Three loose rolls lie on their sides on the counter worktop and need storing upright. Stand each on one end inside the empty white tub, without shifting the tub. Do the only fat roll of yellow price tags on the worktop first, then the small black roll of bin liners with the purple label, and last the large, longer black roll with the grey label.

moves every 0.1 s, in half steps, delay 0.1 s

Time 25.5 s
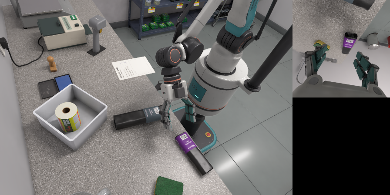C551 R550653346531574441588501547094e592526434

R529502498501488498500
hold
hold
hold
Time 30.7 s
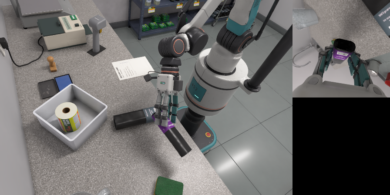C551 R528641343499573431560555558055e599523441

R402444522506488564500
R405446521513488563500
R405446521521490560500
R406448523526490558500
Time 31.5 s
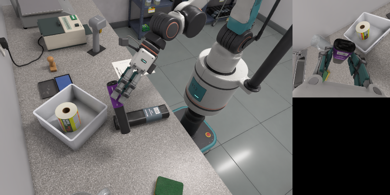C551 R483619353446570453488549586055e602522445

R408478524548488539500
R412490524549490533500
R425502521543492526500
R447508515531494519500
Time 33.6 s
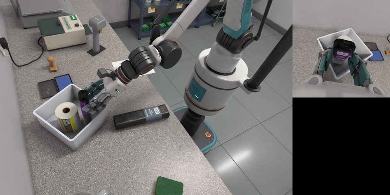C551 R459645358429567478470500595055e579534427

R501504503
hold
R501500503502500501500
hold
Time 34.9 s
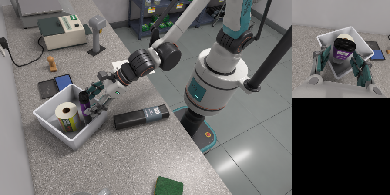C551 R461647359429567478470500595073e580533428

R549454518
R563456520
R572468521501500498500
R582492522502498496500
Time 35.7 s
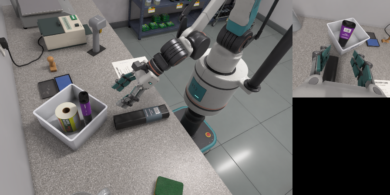C551 R493643366434571478469500595089e600523439

R607554520503498488508
R597554518503498488500
R586548515505498489500
R561536510504498491500
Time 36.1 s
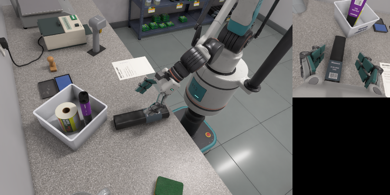C551 R514654370438576479468500595104e602523438

R538522508
R517510506
hold
hold
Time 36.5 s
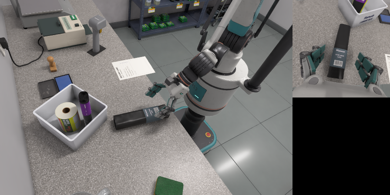C551 R523660371441578480467499594104e603523436

hold
R497508501
R494520499
R488536497498500499500
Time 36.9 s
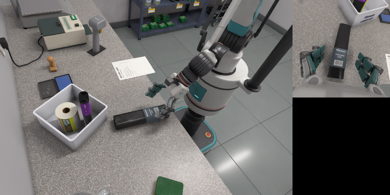C551 R523661371442579480467499594104e602524435

R484546497498500499485
R486546498
R490538498
R494522499
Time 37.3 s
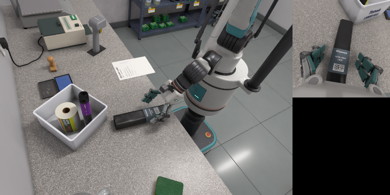C551 R519670370442579479467500594103e592529425

R497510501
hold
R501500503
R499498502500500500462
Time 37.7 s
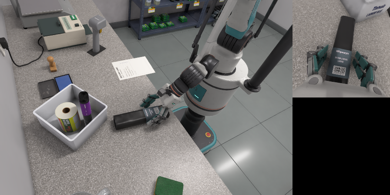C551 R519674369442579479467500594089e589532421

hold
hold
hold
hold
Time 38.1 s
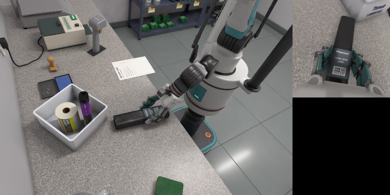C551 R518674369442579479467500594063e589532421

hold
R501496503
R501490503
R501480503
R500462504
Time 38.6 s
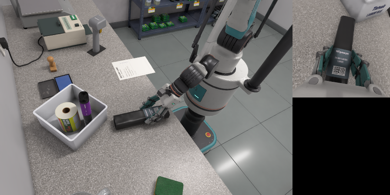C551 R518673369442579479467500594063e590531423

R500448504
R501438503
R501438503
R501450503
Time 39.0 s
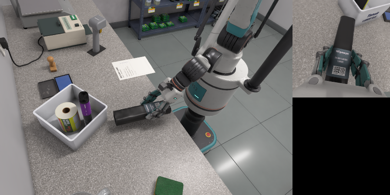C551 R518662369443579480467500594063e600524434

R499468502
R499484502
hold
hold
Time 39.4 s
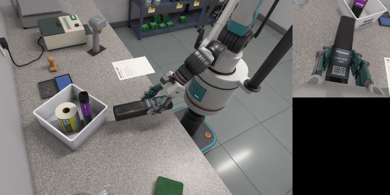C551 R518657369442579479467500594063e603523437

R500496515494506499500
R499498530486512496500
R496500553476520494500
R491500573468530492500
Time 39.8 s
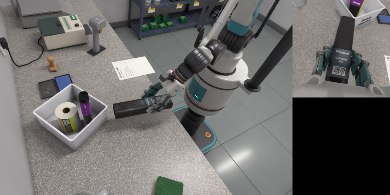C551 R518657372442579478471505596063e603523439

R484494587461538489500
R475486590457542487500
R463476582456542485500
R450464572455540482500
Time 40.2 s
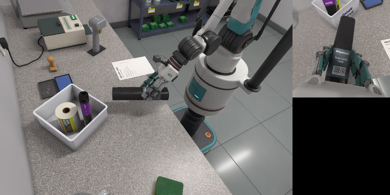C551 R513656392442576470503539592063e606521449

R438452555455540482500
R431444537457540483500
R428438518456540480500
R425436505457540478500
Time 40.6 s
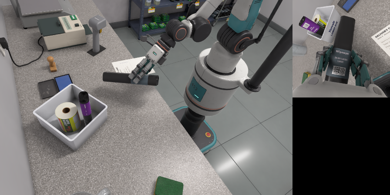C551 R499645402444574462536563568063e610520454

R424436494458540477500
R424436483456538476500
R425436477457536474500
R426438475457536474500
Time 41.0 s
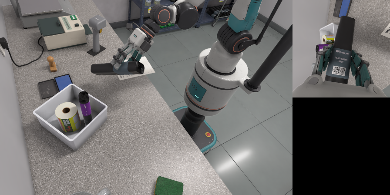C551 R484633400446571455563570535063e607520455

R426440469458536472500
R426442464459536470500
R426444460459534468500
R424450459458534468500
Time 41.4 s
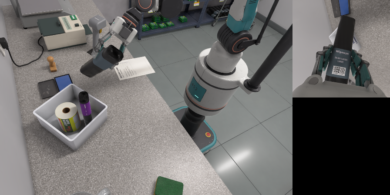C551 R465619392449568447584554489063e597522452

R422460458458534466500
R422472458461532465500
R431490462465528466500
R443506472469526471500
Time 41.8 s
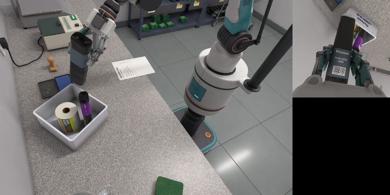C551 R449612383453565440588525459063e586526449

R462512483479520479500
R479512493486512487500
R494508499
hold
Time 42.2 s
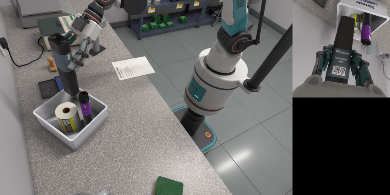C551 R439615379455562436582501443063e575531447

R504496502500500500500
hold
R502498501
R503508499
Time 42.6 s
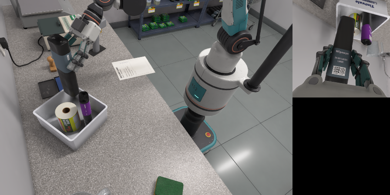C551 R439615379455562435582500443063e575531447

R503520499
R503540499
R503560499501500498500
R503570499
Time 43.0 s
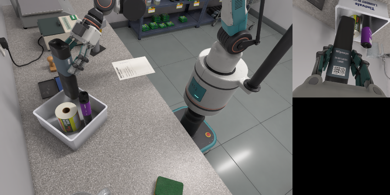C551 R439623378455562435582500443063e570533446

R503572499
R504564502
R504552502
R504534502
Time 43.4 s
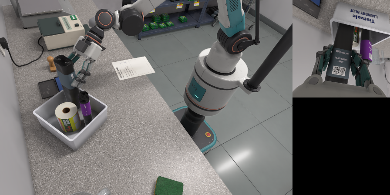C551 R439637378455562435582500443063e565537444

R504520502
R504510502
R502504501
R502502501
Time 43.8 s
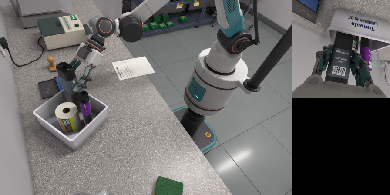C551 R439643378455562435582500443063e562539443

hold
hold
R500502500501500498518
hold
hold
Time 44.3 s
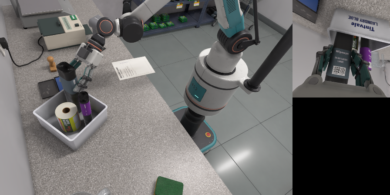C551 R439644378455562435582500443068e561540443

hold
hold
hold
R505494504
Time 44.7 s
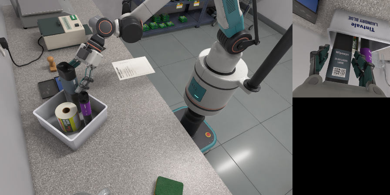C551 R439644378456562435582500443081e561540443

R507488510
R515476520
R524464530
R532456541
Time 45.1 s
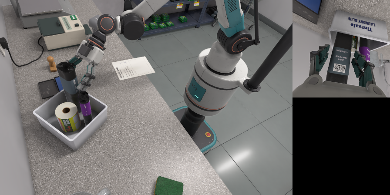C551 R442640382456562436582499443081e565536446

R535454549
R535458553
R536468551
R531478543
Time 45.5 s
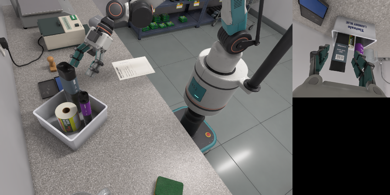C551 R450631393456562436582500443081e575530451

R522488530
R512496517
R506498505
hold
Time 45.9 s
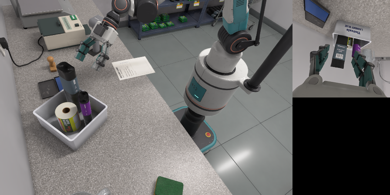C551 R452630397456562436582500443081e578529453

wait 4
R504496500
hold
hold
hold
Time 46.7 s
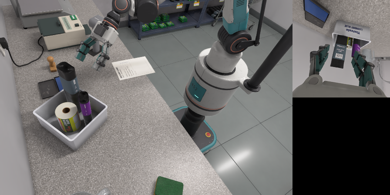C551 R453630397456562436582499443081e579528453

hold
hold
hold
hold
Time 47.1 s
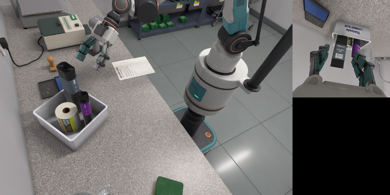C551 R453630397456562436582499443081e579528453

hold
hold
hold
hold
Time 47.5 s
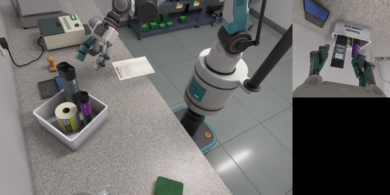C551 R453630397456562436582499443081e579528453

done
